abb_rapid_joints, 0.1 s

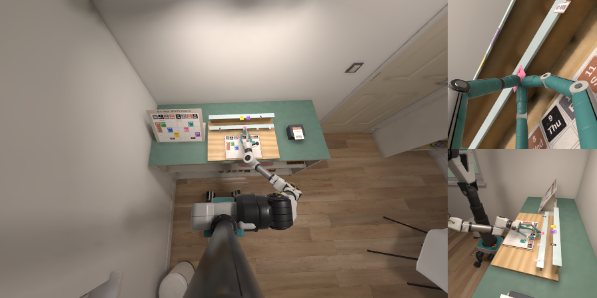R joints 12 35 -53 79 -73 -37 -59, 657 -203 68, 98 1 -21, -21 -1 -98, 1, tips 0 -10 200, 5 2 198, -5 2 198. Torso joints 495. Base. Camera 32 -10 1195, 38 -1 -93, -2 -100 0
MoveAbsJ [12.2,35.2,-52.8,78.6,-73.4,-37.3,-59.1], vmax, fine, tool0;
g_MoveTo 1.3;
Set_thumb [0.0,-9.6,200.1];
Set_index [5.0,2.4,198.3];
Set_middle [-5.5,2.4,198.4];
Set_torso [494.7];
Set_base [0.0,0.0,0.0];

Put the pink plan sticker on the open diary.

MoveAbsJ [12.2,35.2,-52.8,78.9,-73.0,-37.3,-59.5], vmax, fine, tool0;
g_MoveTo 0.0;
Set_thumb [0.0,-4.3,198.7];
Set_index [2.2,1.6,197.4];
Set_middle [-2.6,1.4,197.4];
